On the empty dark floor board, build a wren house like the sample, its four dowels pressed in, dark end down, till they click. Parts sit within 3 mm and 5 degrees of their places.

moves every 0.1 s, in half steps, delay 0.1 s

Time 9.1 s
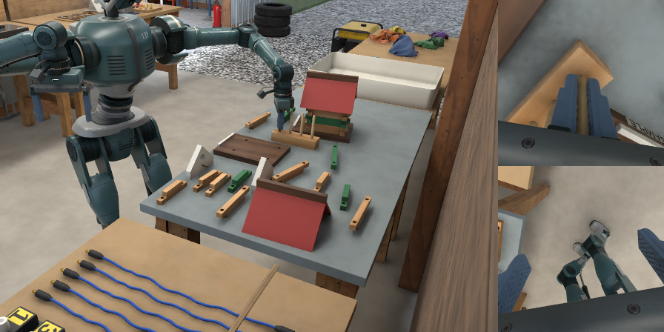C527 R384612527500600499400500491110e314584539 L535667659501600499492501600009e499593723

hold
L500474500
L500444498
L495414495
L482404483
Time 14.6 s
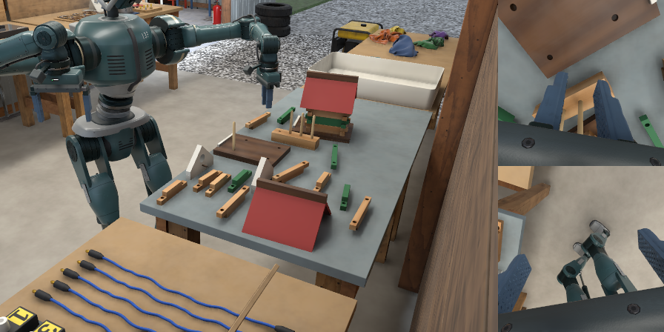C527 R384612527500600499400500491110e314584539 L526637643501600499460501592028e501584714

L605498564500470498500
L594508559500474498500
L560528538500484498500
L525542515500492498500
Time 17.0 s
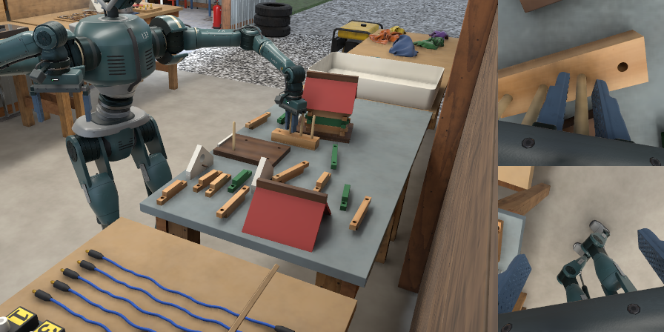C527 R384612527500600499400500491110e314585539 L545667655501600499443501582015e502594714

hold
hold
hold
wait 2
L500476500
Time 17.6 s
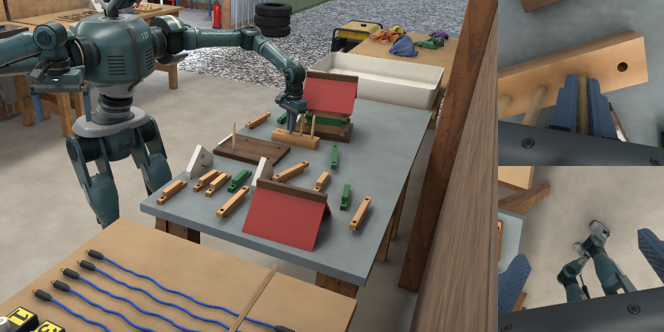C527 R384612527500600499400500491110e314585539 L545667655501600499443501582009e502594714

L500448500
L499416496
L493406486
L476434448e506472475
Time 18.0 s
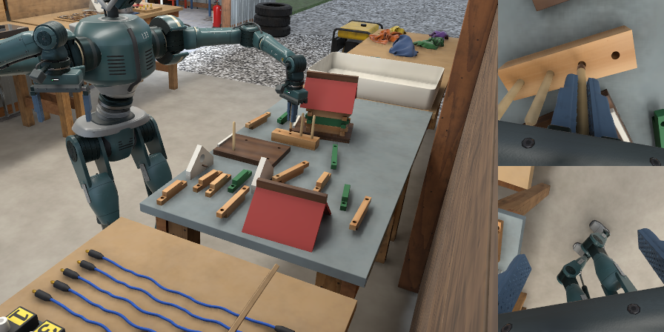C527 R384612527500600499400500491110e314585539 L545652653501600499443502582009e501590715

L457476410
L448504390
L446512387
L446512387
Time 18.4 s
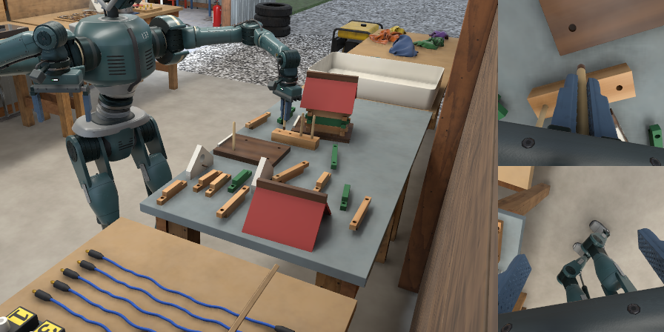C527 R384612527500600499400500491110e314585539 L535650633501600500443501582009e505588701

L448514390499500498500
L449520394
L456526406e498502413
L472536439e496508441
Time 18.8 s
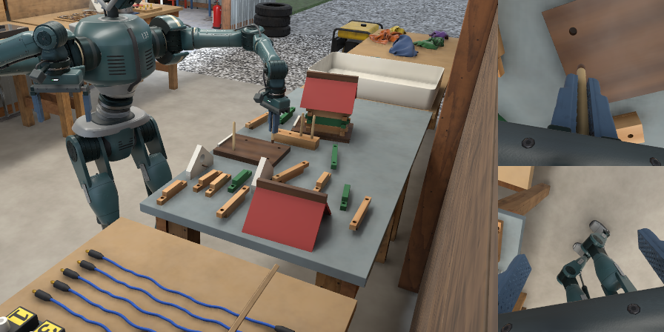C527 R384612527500600499400500491110e314585539 L524654611502600500443501582009e505588683

L488540474
L497530495
hold
hold
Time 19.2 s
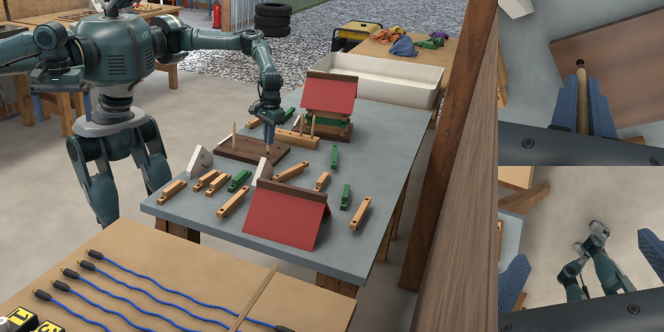C527 R384612527500600499400500491110e314584539 L522660607502600499443502582009e505591679

hold
hold
hold
L502510500
L502520500501500502500
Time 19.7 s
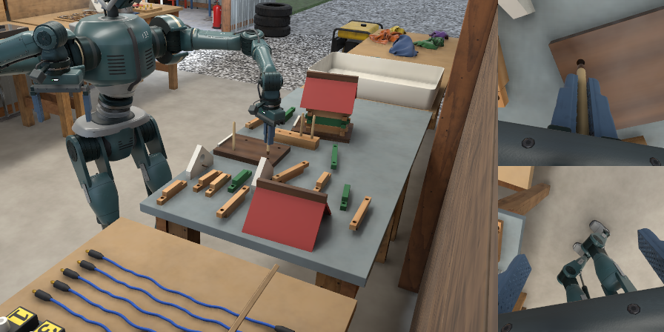C527 R383612527500600499400500491110e314584539 L522660607502600499443502582009e505591679

L501524502
L502522500
L500518500
L498516500
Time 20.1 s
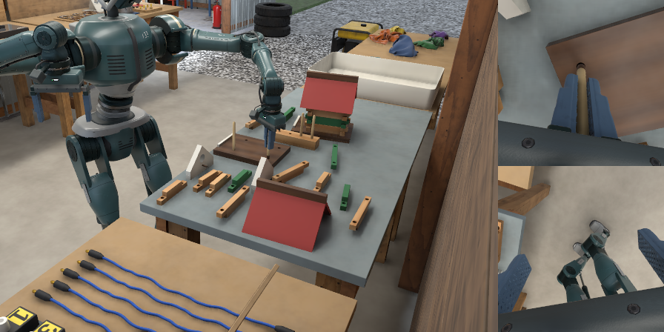C527 R384612527500600499400500491110e314584539 L523664607501600499443501582009e505593678

L500512502
hold
L500510502
hold
L500510502
L500518502
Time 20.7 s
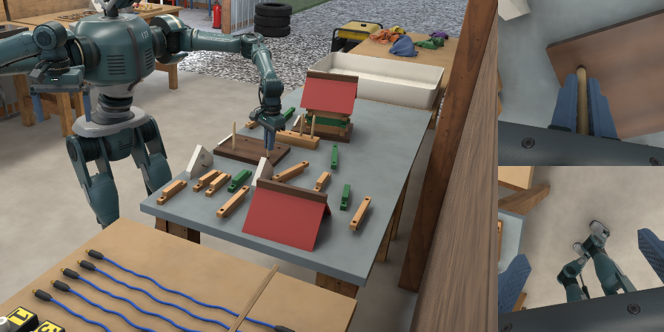C527 R383612527500600499400500491110e314584539 L523665607501600499443501582009e505594678

L500526502
L500534502
L500540502
L500538502502502500500
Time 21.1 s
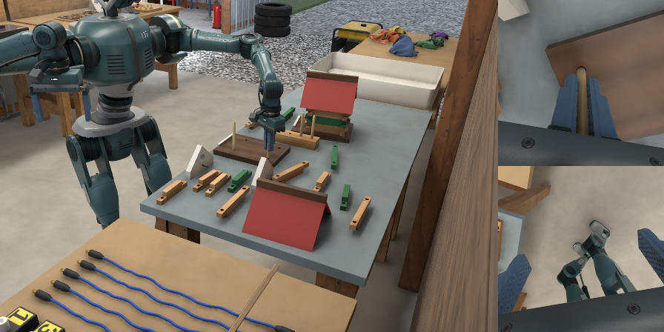C527 R383612528501600499400501491110e313584539 L523666607501600499443501582009e505594678

hold
hold
hold
L500522502
L500514502
